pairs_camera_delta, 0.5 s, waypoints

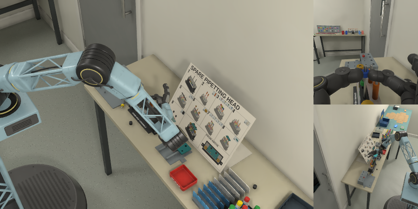R -43 -30 1863, -42 -60 68, 91 -28 32, 7, tips 0 -17 157, 30 94 176, 0 14 159, -30 95 177. Base. Camera 1509, 0 -69 -72

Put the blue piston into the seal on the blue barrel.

position x=+0 y=+19 z=+20 rotation rx=+0.0 ry=+0.2 rz=-0.2 grip=-7 thumb thumb_x=+0 thumb_y=+14 thumb_z=-9 index index_x=+0 index_y=+0 index_z=+0 middle middle_x=+0 middle_y=-25 middle_z=-17 ring ring_x=+0 ring_y=+1 ring_z=-1 | base forward=+0 left=+0 turn_left=+0.0
